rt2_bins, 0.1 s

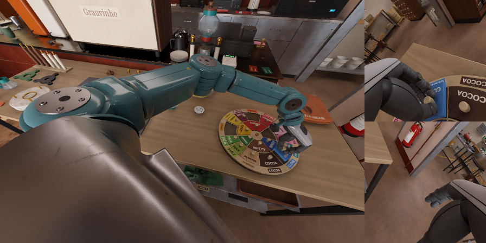R 328 -460 202, 0 0 -100, 94 -34 0, 96, tips 15 -12 123, 21 106 124, 4 106 125. L 567 -22 75, -1 0 -100, -34 94 0, 7, tips 16 -36 124, 23 -58 125, 6 -59 125. Base. Head 52 52. Camera 113 59 524, 39 49 -78, 78 -62 0

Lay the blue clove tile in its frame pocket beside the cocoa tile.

0 128 128 128 128 128 128 0 128 128 128 128 128 128 128 128 128 130 127 124 128 128 128 255 128 128 128 128 128 128 128 128 128 128 128 128 128 128
